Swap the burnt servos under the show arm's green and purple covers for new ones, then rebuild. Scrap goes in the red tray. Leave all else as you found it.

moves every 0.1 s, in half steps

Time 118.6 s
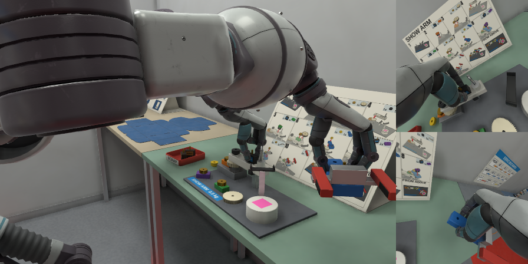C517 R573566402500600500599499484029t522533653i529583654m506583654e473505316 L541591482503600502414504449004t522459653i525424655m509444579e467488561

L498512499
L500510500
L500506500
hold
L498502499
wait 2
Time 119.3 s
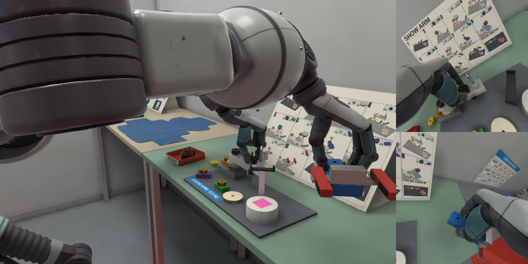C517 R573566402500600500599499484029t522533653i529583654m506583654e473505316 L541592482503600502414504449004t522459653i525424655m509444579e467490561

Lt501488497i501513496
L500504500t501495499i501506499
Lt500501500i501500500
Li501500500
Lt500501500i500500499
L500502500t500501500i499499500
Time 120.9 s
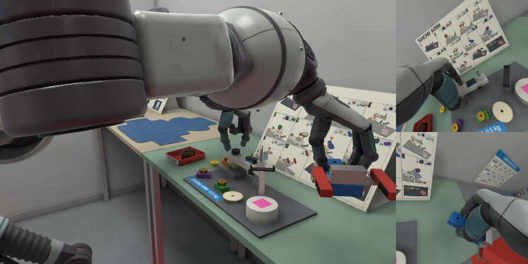C517 R573566402500600500599499484029t522533653i529583654m506583654e473505316 L525581481504600501414503449023t522472653i522412655m509445592e461486567

L420560496e506520506
L435576495501500503500e517534499
L454588498e524542491
L472584499e524544491
L486566501
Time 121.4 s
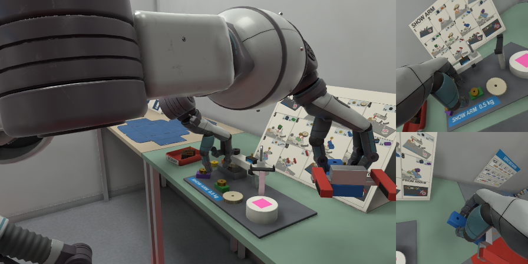C517 R573566402500600500599500484029t522533653i529583654m506583654e473505316 L513600480503600501414503449023t522472653i522412655m509445593e465494567

L494544499
L498520499
hold
hold
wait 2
L507502493500502500500
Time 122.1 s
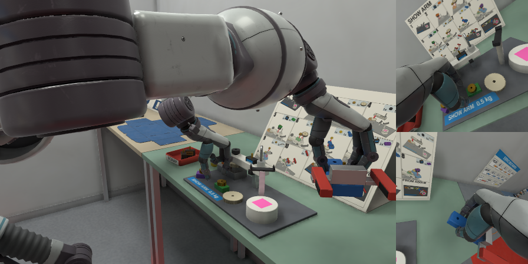C517 R573566402500600500599499484029t522533653i529583654m506583654e473505316 L512604480502600501414503449023t522472653i522412655m509445593e467498567

L512508484
L517522473500502500500e521512469
L519534469500502500500t500498500i500501500
L514536478t500495500i500504500
L506530494
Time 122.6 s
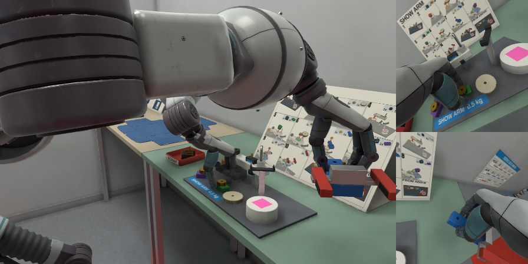C517 R573566402500600500599499484029t522533653i529583654m506583654e473505316 L516610475502600501413502451020t522470653i523413655m509445593e472502561

L500516500t499496500i500505500
L499506502t500496500i501505500
Li501505500
Lt500496500i501505500
Lt499500500i500501500
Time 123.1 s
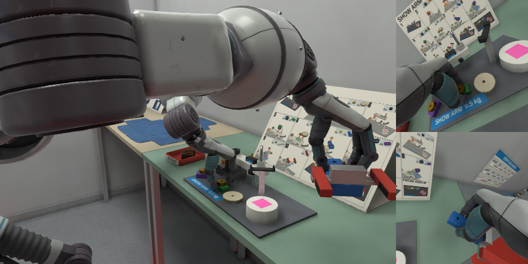C517 R573566402500600500599499484029t522533653i529583654m506583654e473505316 L516612475502600501413502451013t522465653i523419655m509445593e472504561

Rt501538485 Lt500496499i500504499m500500499
Lt501492498i501507498m500501496
Lt501489497i501509497
Lm500500496
Li501510498m500500496
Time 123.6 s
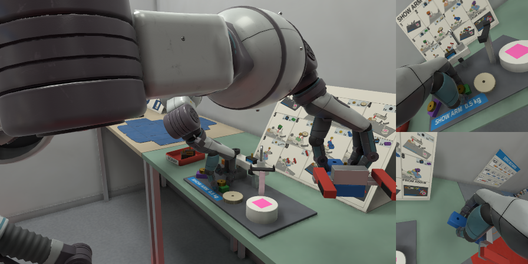C517 R573566402500600500599499484029t520533653i529583654m505583654e473505316 L516612475502600501413502451011t522464653i523421654m509446589e472504561

Lt501490498m500500496
L500494500t501491498i502509498m500500496
Rt504537486 L500480500i501508498m500500496
L502454501t501491498m500500496e488466500
L506426501m500500496e480450506
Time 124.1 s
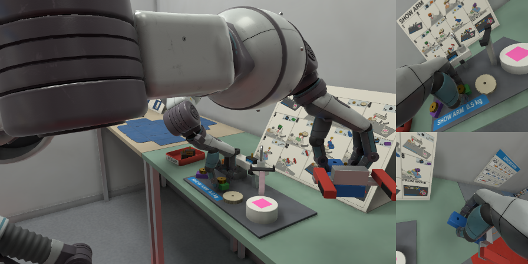C517 R573566402500600500599500484029t520533653i529583654m505583654e473505316 L516610475502600501413502451011t522464653i523421655m509446583e471501561

L515404502t501492498m500499497e473442509
L526398507e470446515
L545404511500498500500i501507498m500499499e473450509
L562418517500496500500e480464506
L577440519500494500500e490480501
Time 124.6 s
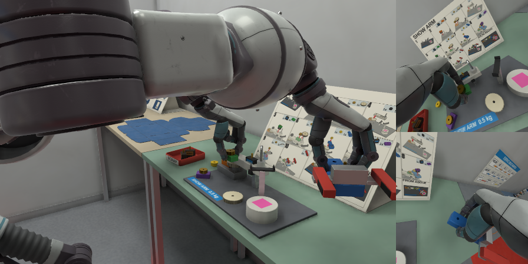C517 R573566402500600500599499484029t520533653i529583654m505583654e473505316 L525585477503600501414503450012t522464653i523421655m509444579e465488564

L589464524500494500500e500496496
L577488519e507506493
L550508514
L522516506
L506510501501498498500
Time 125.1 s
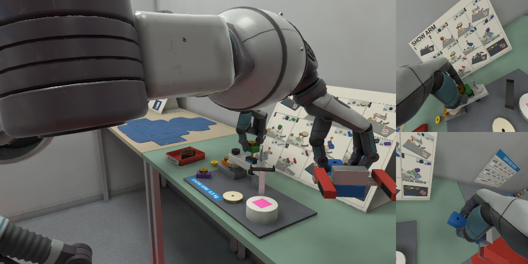C517 R573566402500600500599500484029t520533653i529583654m505583654e473505316 L541582481502600501415502447012t522464653i523421655m509444579e466489563

L500504500
hold
hold
Lt501490498i501509498
L501502503498502499500t501485496i502515496
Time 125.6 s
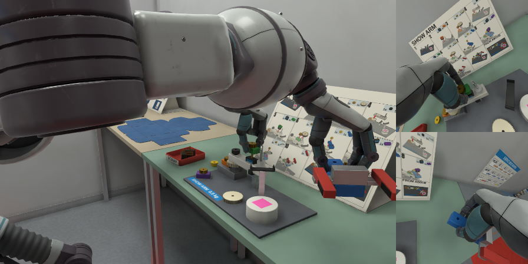C517 R573566402500600500599500484029t520533653i529583654m505583654e473505316 L541583481502600502415503447011t522464653i523421655m509444579e466490563

L502504504t501484496
L502508504497502501500i503516495
L502510501t502484496
L500510500
L500510500
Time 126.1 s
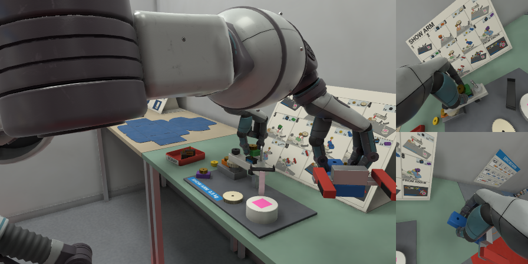C517 R573566402500600500599500484029t520533653i529583654m505583654e473505316 L541585482502600500415502448011t521464653i524421655m509444579e466492564

Rt505538486 L497512501
L497512501
L500512500
L500512500
L500512500e503500495
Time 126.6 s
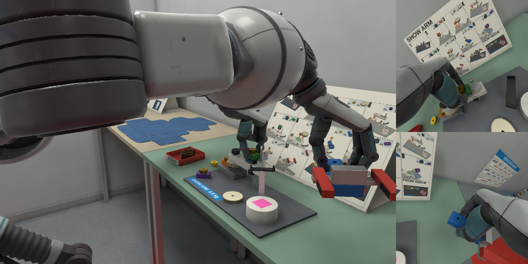C517 R573566402500600500599500484029t521533653i529583654m506583654e473505316 L541588482502600500415502448011t521464653i524421655m509444579e467494564

L500510500
L500510500
L500512500
L500506500
hold
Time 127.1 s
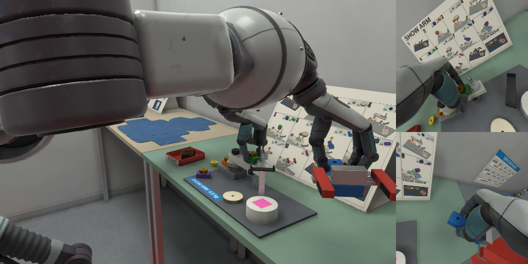C517 R573566402500600500599500484029t521533653i529583654m506583654e473505316 L541591482502600500415502448011t521464653i524421655m509444579e468494564

hold
hold
Lt503484496
L500502500t504480494i502519494
L500508500
L500512500t503479494
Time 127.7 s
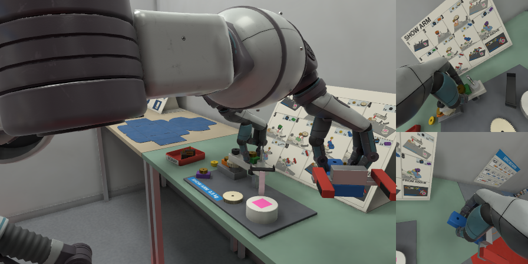C517 R573566402500600500599499484029t521533653i529583654m506583654e473505316 L541591482502600500415502448010t522464653i523421654m509444579e468495564

L500514500
L500518500502500501500
L500522500
L500524500
hold
